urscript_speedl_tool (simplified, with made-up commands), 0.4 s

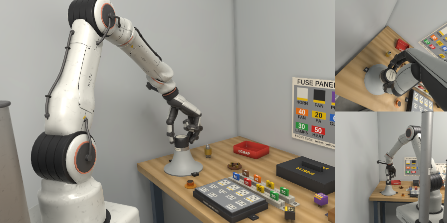R 27 405 1247, -15 99 -8, 86 17 48, 62, tips 21 25 176, 34 108 178, 8 108 178, -14 57 94, -30 55 85. Base. Camera 536, -2 22 97, 100 7 0

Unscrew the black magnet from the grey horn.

speedl(in_tool([0.002, 0.000, 0.002, 0.01, 0.27, 1.73]), a=5)
rq_move(140)
set_thumb([0.000, 0.000, 0.000])
set_index([0.000, 0.000, 0.000])
set_middle([0.000, 0.000, 0.000])
set_ring([0.000, 0.000, 0.000])
set_little([0.000, 0.000, 0.000])
set_base([0.000, 0.000, 0.000])
